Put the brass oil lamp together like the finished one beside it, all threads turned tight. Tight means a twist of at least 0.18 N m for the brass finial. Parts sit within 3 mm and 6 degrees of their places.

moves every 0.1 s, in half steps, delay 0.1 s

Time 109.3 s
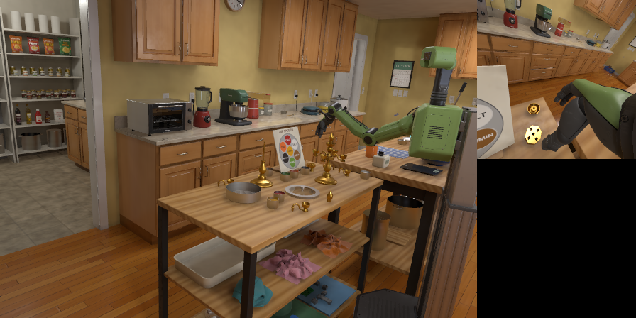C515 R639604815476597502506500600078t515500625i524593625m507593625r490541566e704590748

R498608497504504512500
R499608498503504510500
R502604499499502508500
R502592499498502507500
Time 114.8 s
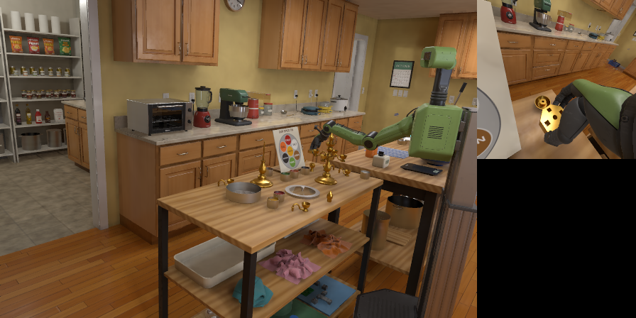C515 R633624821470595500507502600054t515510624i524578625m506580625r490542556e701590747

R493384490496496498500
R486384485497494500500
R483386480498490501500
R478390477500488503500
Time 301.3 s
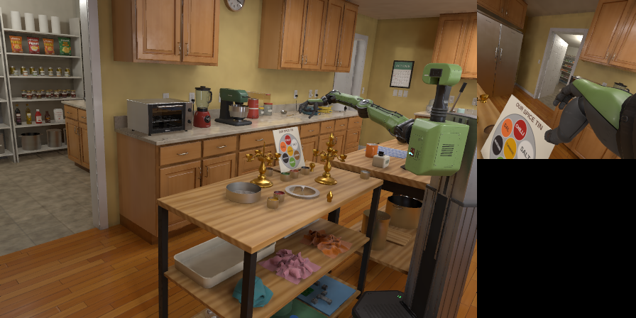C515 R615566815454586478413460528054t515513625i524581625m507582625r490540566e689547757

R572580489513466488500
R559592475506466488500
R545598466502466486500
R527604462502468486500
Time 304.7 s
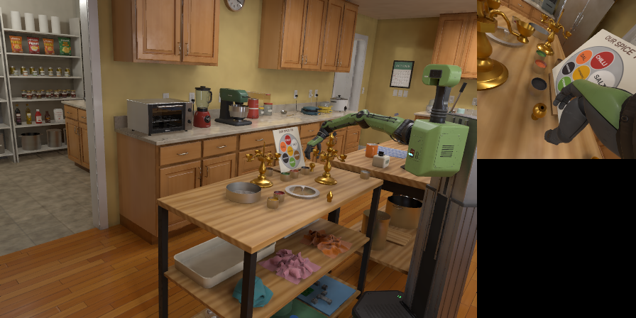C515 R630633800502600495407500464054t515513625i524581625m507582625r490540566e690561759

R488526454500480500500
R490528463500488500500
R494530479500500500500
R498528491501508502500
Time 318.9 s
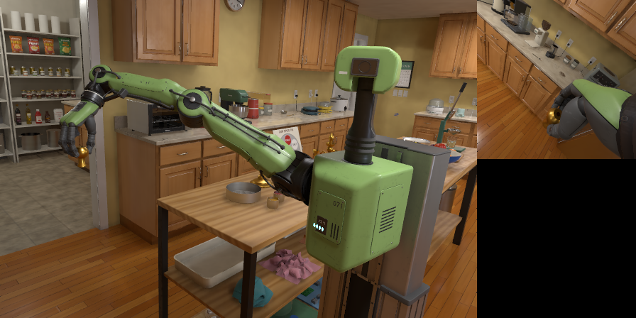C515 R391558490503600496449498414030t515524624i524568625m506568625r490543556e468527503

B554496429
R500498500 B557496425
B560495421
B562495418
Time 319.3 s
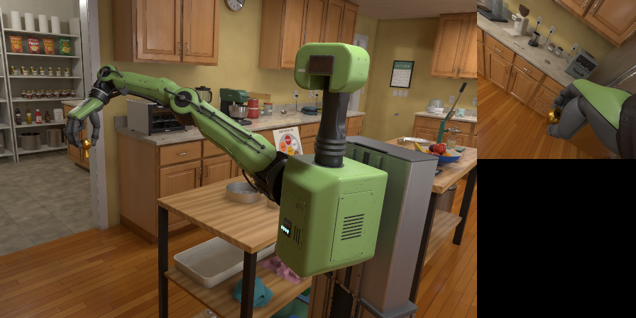C515 R384558516502600496432498426030t515524624i524568625m506568625r490543556e462527513

B564495416
B565495415
R501498502 B566494413
B567494411
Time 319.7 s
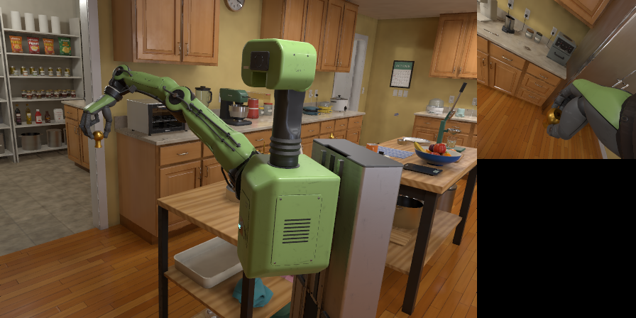C515 R382558548501600495417498445030t515524624i524568625m506568625r490543556e457527526

B567494412
B566494414
B565494415
B564494417
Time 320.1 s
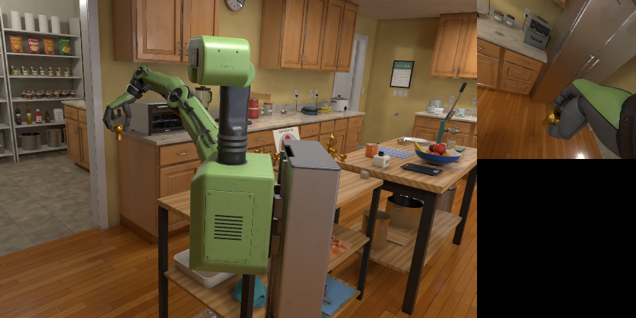C515 R390558582500600495405498468030t515524624i524568625m506568625r490543556e457527541

B562495420
B560495423
B557495426
B554496429
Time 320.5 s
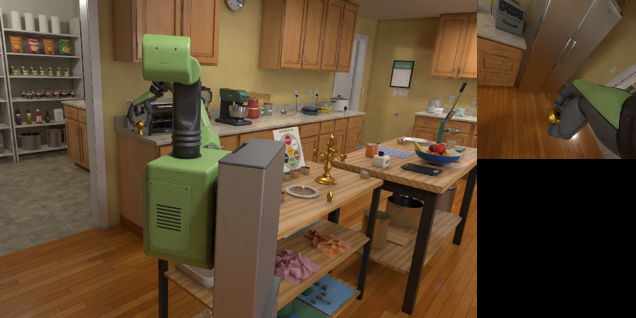C515 R403558610499600495400498491030t515524624i524568625m506568625r490543556e459527555

R502498499 B550496436
B546497441
R499498498 B541497446
B536497453
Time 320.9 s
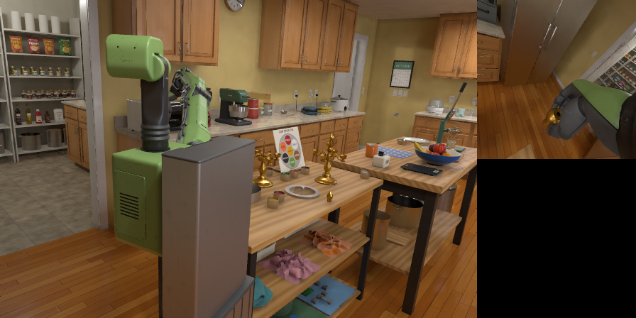C515 R420558631498600496401498511030t515524624i524568625m506568625r490543556e464527566

B532498460
R500498497 B527498469
B522498476
R496498498 B516499482
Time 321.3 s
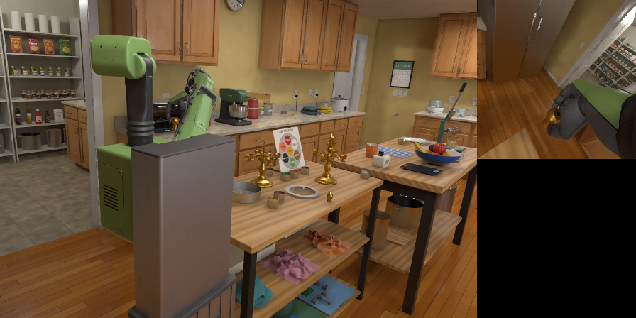C515 R433559642497600496403498524030t515524624i524568625m506568625r490543556e468527572

R498496497 B510499490
B504499496
hold
hold
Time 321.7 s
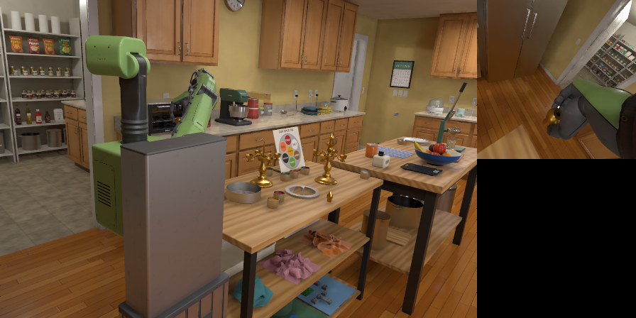C515 R435559646497600496404498527030t515524624i524568625m506568625r490543556e468527574

hold
hold
hold
hold
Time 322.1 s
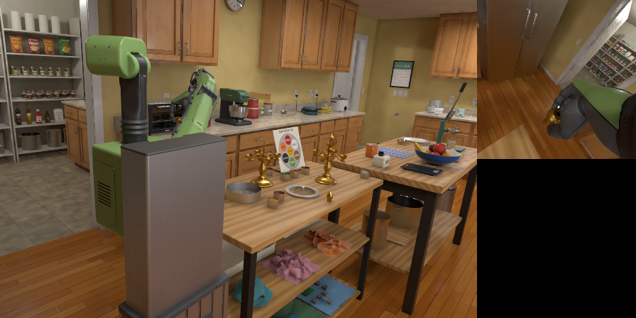C515 R435558645497600496404498527030t515524624i524568625m506568625r490543556e468527574

hold
hold
hold
B500500500
B500500506
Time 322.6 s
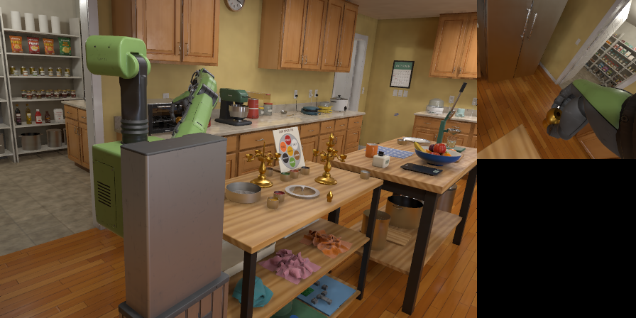C515 R436558645497600496404498527030t515524624i524568625m506568625r490543556e468527574

B500500518
B500500534
R493498498 B500500548
B500500560
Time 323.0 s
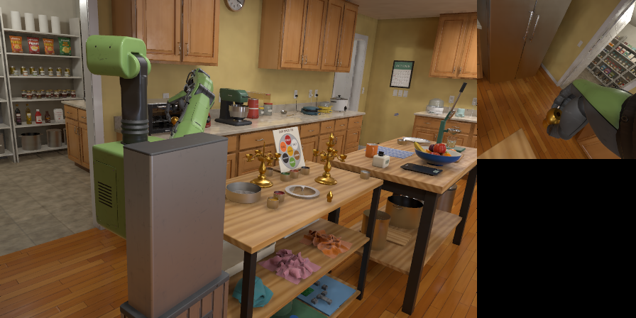C515 R428558645497600496403498523030t515524624i524568625m506568625r490543556e463527575

R493498498 B500500569
B500500575
B501500577
R499498498 B501500576
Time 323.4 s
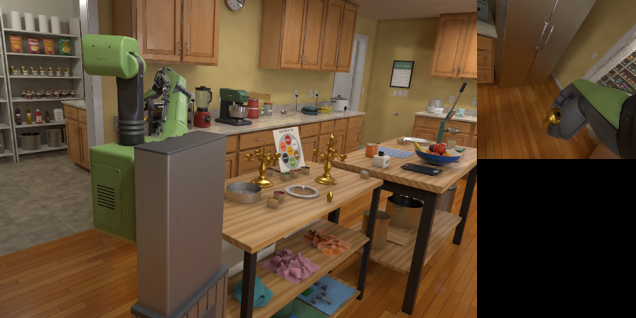C515 R391558637498600495400498504030t515524624i523568625m506568625r490543556e440526576

B501500573
B500500566
B501500556
B501500543
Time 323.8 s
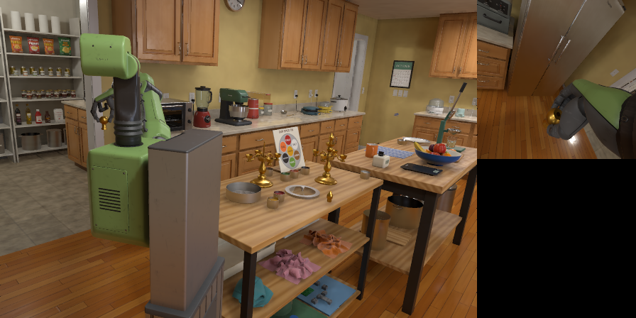C515 R354559622499600495401499483030t515524624i524568625m506568625r490543556e415526572

R504498502 B501500530
R504498502 B501500514
R507498502
hold
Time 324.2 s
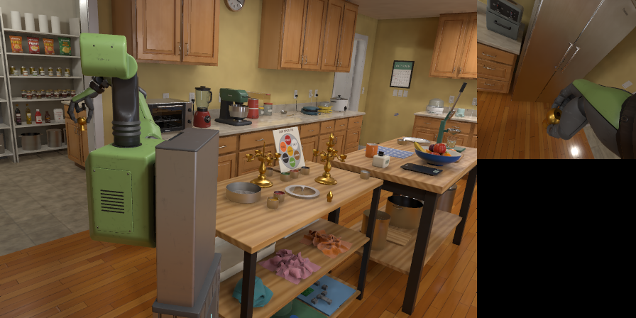C515 R339558612500600495403499474030t515524624i524568625m506568625r490543556e404526568

hold
hold
R499498498
hold
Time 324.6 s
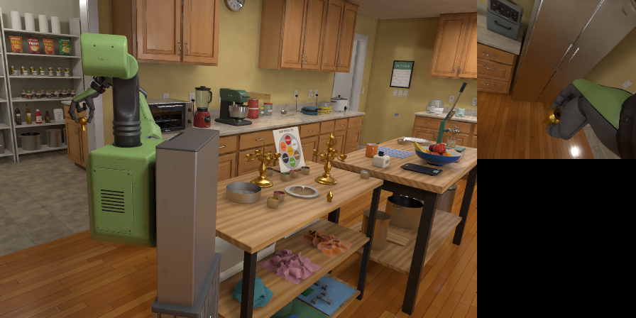C515 R340558613500600495403498474030t515524624i524568625m506568625r490543556e404527568

hold
hold
B503500498
B506500494
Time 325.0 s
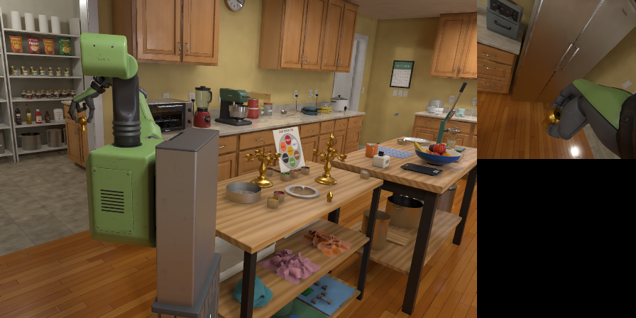C515 R340558613499600495403498474030t515524624i524568625m506568625r490543556e404527569

B511500490
B515500488
B519500485
B522500482
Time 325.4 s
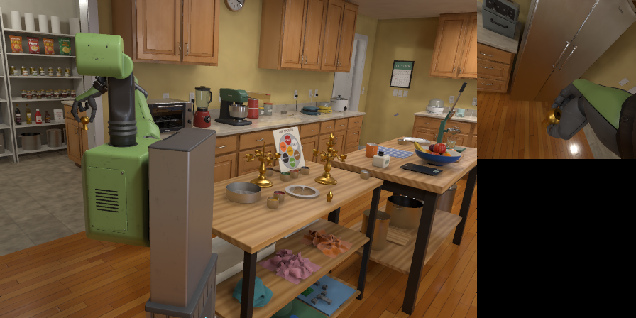C515 R341558617499600495403498477030t515524624i524568625m506568625r490543556e404527570

Rt500514497i498491498m501494498 B526500478
R502498499 B530499475
B534499471
B537499468
